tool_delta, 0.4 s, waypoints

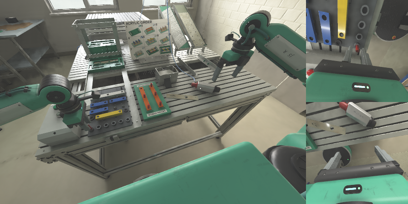R 350 297 443, 0 100 0, 95 -1 30, 110. L -295 421 249, 0 100 0, 31 0 -95, 28. Camera 479, 0 74 68, 100 0 0

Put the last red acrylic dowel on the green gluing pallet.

R500500500 L499500507500500500472
